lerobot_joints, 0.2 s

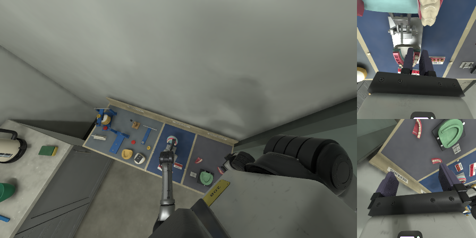R joints -65 10 0 140 4 -74 8, 20 -260 223, 0 0 -100, 0 100 0, 94. L joints -7 -5 -36 83 -3 -72 -32, 282 -35 69, 6 -16 -99, -93 -37 0, 17. Torso joints 689. Base. Camera 202 -36 961, 27 -23 -94, -65 -76 0
{"right_j1.pos": -65.4, "right_j2.pos": 9.8, "right_j3.pos": 0.2, "right_j4.pos": 139.8, "right_j5.pos": 4.4, "right_j6.pos": -74.2, "right_j7.pos": 7.6, "right_grip.pos": 100, "left_j1.pos": -6.7, "left_j2.pos": -4.7, "left_j3.pos": -36.1, "left_j4.pos": 83.0, "left_j5.pos": -2.7, "left_j6.pos": -72.1, "left_j7.pos": -32.3, "left_grip.pos": 18, "t1.pos": 688.7, "forward.pos": 0.0, "left.pos": 0.0, "turn_left.pos": 0.0}

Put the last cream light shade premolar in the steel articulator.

{"right_j1.pos": -65.3, "right_j2.pos": 9.8, "right_j3.pos": 0.2, "right_j4.pos": 139.8, "right_j5.pos": 4.4, "right_j6.pos": -74.2, "right_j7.pos": 7.6, "right_grip.pos": 100, "left_j1.pos": -2.6, "left_j2.pos": -1.7, "left_j3.pos": -38.1, "left_j4.pos": 83.2, "left_j5.pos": 2.6, "left_j6.pos": -75.7, "left_j7.pos": -42.3, "left_grip.pos": 18, "t1.pos": 688.5, "forward.pos": -0.1, "left.pos": 0.0, "turn_left.pos": 0.0}
